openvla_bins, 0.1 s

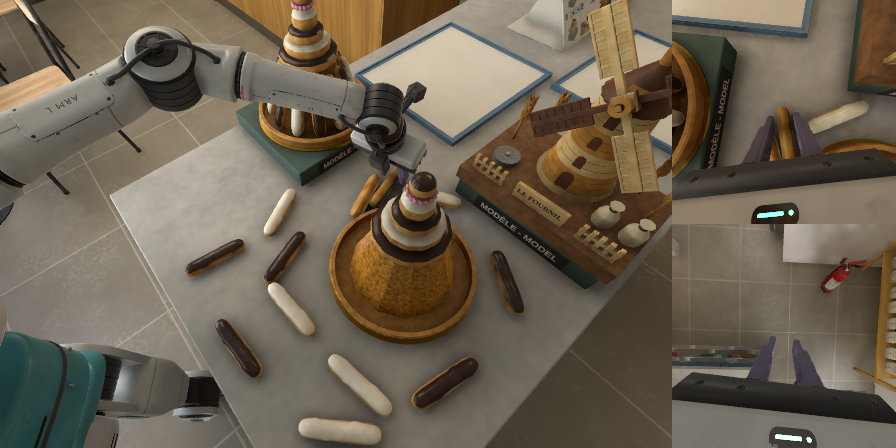R 23 460 56, 19 69 70, -84 48 -26, 32. L 128 -112 753, 24 22 95, 83 46 -32, 35. Base. Camera 608, -5 -53 -84

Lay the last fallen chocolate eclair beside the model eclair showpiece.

128 128 128 128 128 128 63 128 128 129 128 128 128 62 128 128 128
